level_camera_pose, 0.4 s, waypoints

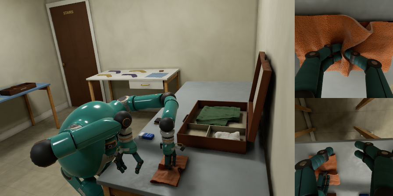R -135 576 787, -1 100 -1, -92 0 39, 47, tips 0 -33 145, 12 31 147, -12 32 147. L 45 686 931, 0 100 0, -40 0 -92, 4, tips 0 10 143, 12 -12 145, -12 -10 145. Base. Camera 1506, -3 31 95, 99 10 0
R466644447499600499408500539047t500500500i500500500m500500500 L511671483500600500460500408004t500500500i500500500m500500500 B500500500

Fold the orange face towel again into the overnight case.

L511666483500600500460500408000t500472482i500523488m500523488
